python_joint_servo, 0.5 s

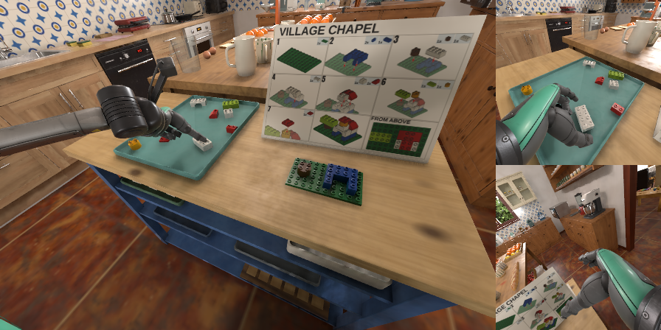R joints 43 109 32 119 -89 82 -65, 466 -318 425, 72 43 -54, 50 -86 -1, 96, tips 15 -12 123, 21 106 124, 4 106 125, -13 107 122, -28 104 102. L joints 136 80 -117 126 -134 66 -56, 593 303 72, 49 -35 -80, -58 -81 0, 52, tips 15 -1 124, 15 -93 126, 6 -43 74, -10 -40 66, -21 -39 59. Torso joints 109. Base. Head 16 26. Camera 227 25 338, 68 25 -69, 26 -96 -9
right.servo_j([0.756, 1.899, 0.550, 2.081, -1.558, 1.432, -1.133])
right.gripper.move(0.096)
right.move_thumb(0.015, -0.012, 0.123)
right.move_index(0.021, 0.106, 0.124)
right.move_middle(0.004, 0.106, 0.125)
right.move_ring(-0.013, 0.107, 0.122)
right.move_little(-0.028, 0.104, 0.102)
left.servo_j([2.380, 1.395, -2.046, 2.203, -2.334, 1.154, -0.976])
left.gripper.move(0.052)
left.move_thumb(0.015, -0.001, 0.124)
left.move_index(0.015, -0.093, 0.126)
left.move_middle(0.006, -0.043, 0.074)
left.move_ring(-0.010, -0.040, 0.066)
left.move_little(-0.021, -0.039, 0.059)
torso.move(0.109)
base.move(0.000, 0.000, 0.000)
head.move(0.278, 0.453)

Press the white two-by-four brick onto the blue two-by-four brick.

right.servo_j([0.756, 1.900, 0.551, 2.080, -1.558, 1.432, -1.133])
left.servo_j([2.361, 1.410, -2.049, 2.187, -2.364, 1.148, -0.961])
head.move(0.275, 0.454)
